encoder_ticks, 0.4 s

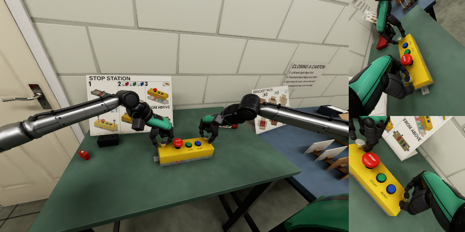R joints 64 94 -54 128 75 -57 30, 449 -315 959, -1 0 -100, 98 18 -1, 16, tips 16 25 124, 15 69 125, 7 43 70, -10 40 63, -21 39 58. L joints 96 15 -85 83 102 -61 -25, 476 -126 958, 0 1 -100, 0 100 1, 16, tips 15 -25 124, 15 -69 125, 7 -43 72, -10 -41 63, -21 -39 57. Torso joints 226. Base. Camera 152 -33 1298, 78 -33 -53, -36 -93 5
2777,3113,1430,3508,2902,1398,2392,16,16,25,124,15,69,125,7,43,70,-10,40,63,-21,39,58,3136,2221,1084,2998,3203,1359,1759,16,15,-25,124,15,-69,125,7,-43,72,-10,-41,63,-21,-39,57,226,0,0,2048

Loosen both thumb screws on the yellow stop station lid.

2862,2951,1372,3554,2638,989,2996,15,16,25,124,14,68,125,7,44,74,-10,41,66,-21,39,59,3135,2027,1117,2644,3401,1039,1133,16,15,-25,124,15,-68,125,6,-43,74,-10,-41,65,-21,-39,59,225,0,0,2048
